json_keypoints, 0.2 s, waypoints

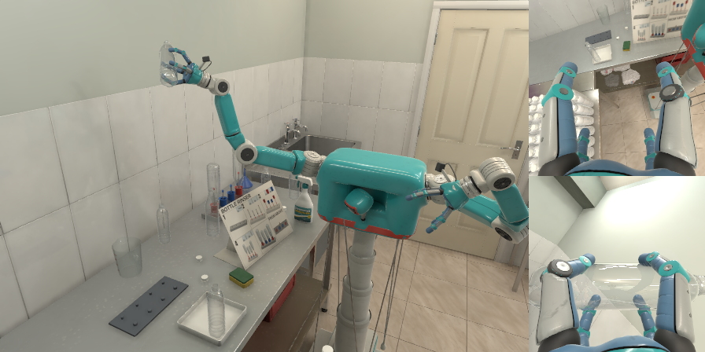R 475 -676 899, 75 -50 43, -50 -86 -12, 78, tips 0 -47 123, 47 0 123, 0 45 123, -44 0 123. L 456 227 533, 7 -74 -67, -86 -39 34, 126, tips 0 73 123, 73 0 123, 0 -73 123, -73 0 123. Base. Camera 1529 240 1041, -82 -41 -39, -45 89 1
{"right": {"points": [385.1, -616.4, 847.4, 499.8, -634.0, 905.3, 450.7, -718.5, 893.2], "thumb": [0.0, -46.9, 122.9], "index": [46.8, 0.0, 123.3], "middle": [0.0, 44.9, 123.3], "ring": [-44.2, 0.0, 122.9]}, "left": {"points": [447.4, 316.1, 613.3, 393.6, 198.6, 558.3, 518.6, 255.6, 508.5], "thumb": [0.0, 72.7, 123.1], "index": [72.8, 0.0, 123.1], "middle": [0.0, -72.8, 123.1], "ring": [-72.8, 0.0, 123.1]}, "base": [0.0, 0.0, 0.000]}

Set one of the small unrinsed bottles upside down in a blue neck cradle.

{"right": {"points": [373.8, -621.1, 850.9, 484.9, -642.8, 908.7, 445.1, -715.8, 897.0], "thumb": [0.0, -38.2, 122.6], "index": [34.9, -4.0, 122.3], "middle": [-2.0, 34.8, 122.3], "ring": [-31.2, -5.0, 120.9]}, "left": {"points": [447.5, 316.4, 613.5, 393.8, 198.9, 558.4, 518.7, 255.9, 508.6]}}
